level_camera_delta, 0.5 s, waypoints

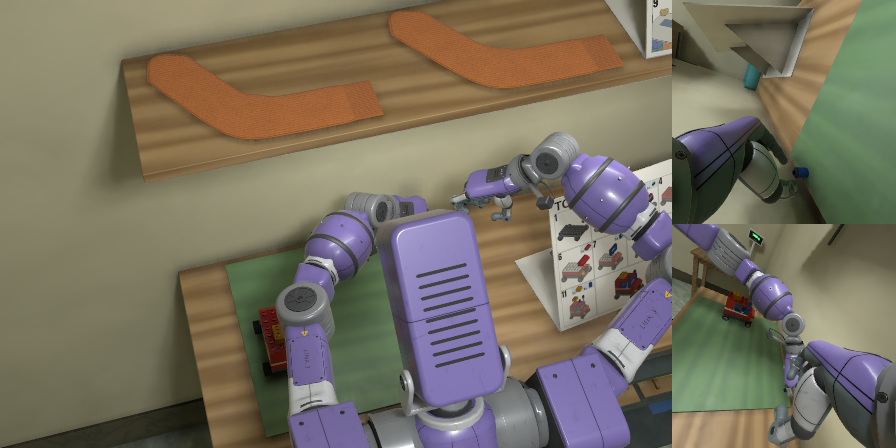R 282 1349 1008, 0 100 0, -97 0 24, 25, tips 16 19 106, 16 74 108, 6 43 74, -10 40 66. L 153 1532 1135, -7 85 53, -99 0 -12, 14, tips 15 -26 124, 15 -67 125, 6 -44 75, -10 -40 66. Base. Camera 2361, 0 81 59, 100 0 0

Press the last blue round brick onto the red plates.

R500500500500500500501t501500500i500500500m500501499r500500500 L500523500500500499501t500500500i500500500m500500500r500500500
